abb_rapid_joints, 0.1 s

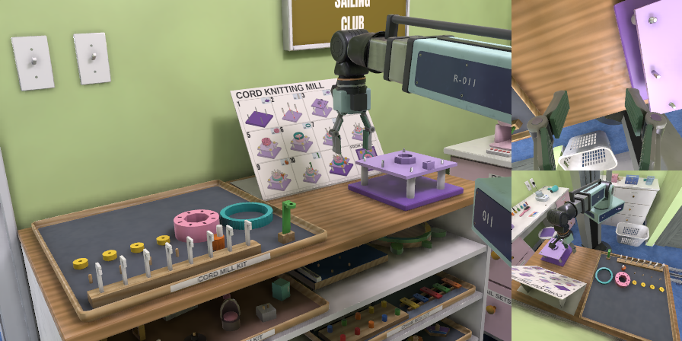R joints 65 97 45 46 -1 -97 10, 281 -494 144, -1 0 -100, -96 -27 1, 64. Torso joints 614. Base. Camera 471 619 421, 3 -96 -28, -100 -2 -5
MoveAbsJ [64.6,97.0,44.6,45.6,-0.7,-97.2,9.9], vmax, fine, tool0;
g_MoveTo 63.8;
Set_torso [614.5];
Set_base [0.0,0.0,0.0];

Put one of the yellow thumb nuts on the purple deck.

MoveAbsJ [56.4,95.9,46.5,47.6,0.0,-96.2,3.2], vmax, fine, tool0;
